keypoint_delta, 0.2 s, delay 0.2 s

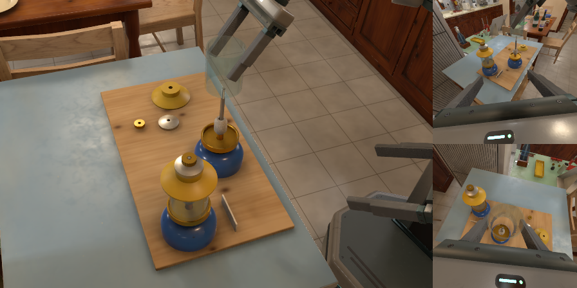R 44 597 806, -54 80 -26, -43 0 90, 83. L 304 626 526, -71 51 49, 53 -7 84, 128. Camera 929, 3 73 69, 100 -5 0

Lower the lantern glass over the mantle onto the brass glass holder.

R500558499498501504502501496 L500500500
